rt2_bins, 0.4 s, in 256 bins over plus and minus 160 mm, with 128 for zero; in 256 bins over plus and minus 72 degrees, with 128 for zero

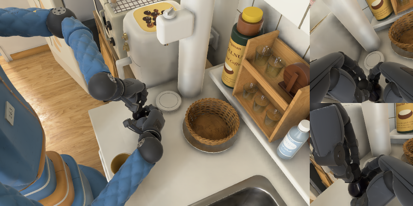R 496 -103 930, -31 72 -63, 92 40 0, 40, tips 17 17 123, 26 73 125, 6 74 124, -14 43 56. L 492 -100 992, 0 0 -100, -78 -63 0, 17, tips 16 -29 123, 25 -66 124, 6 -61 124, -14 -42 57. Camera 378 -613 1673, 20 58 -79, 92 -38 -5

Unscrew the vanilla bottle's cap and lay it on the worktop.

0 128 128 128 128 128 128 188 128 128 128 128 128 128 128 128 128 128 128 128 128 128 129 128 128 128 248 128 135 131 128 124 128 128 125 130 128 127 127
